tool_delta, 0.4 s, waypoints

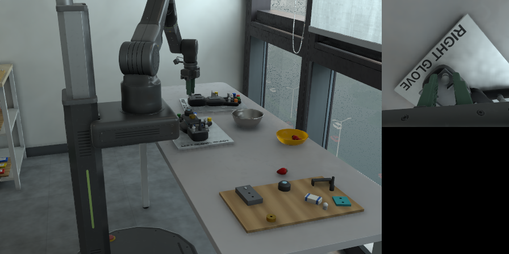R -5 562 1988, 0 100 0, 52 0 85, 24. Base. Camera 637, 0 35 94, 100 0 0

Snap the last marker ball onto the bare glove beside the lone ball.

R484492471500500500500 B500500500
